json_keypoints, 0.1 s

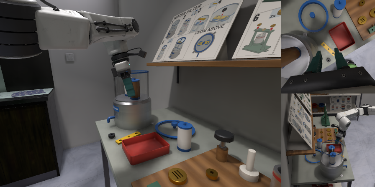R 778 -147 206, 20 -15 -97, -49 -87 4, 39. Camera 522 -630 321, 52 83 -22, 84 -53 -3
{"arm": {"points": [754.0, -128.6, 321.8, 792.8, -121.2, 204.7, 763.8, -172.8, 206.8]}}

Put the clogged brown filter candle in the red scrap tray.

{"arm": {"points": [760.5, -115.1, 372.9, 811.0, -121.5, 259.3, 764.9, -169.2, 260.9]}}
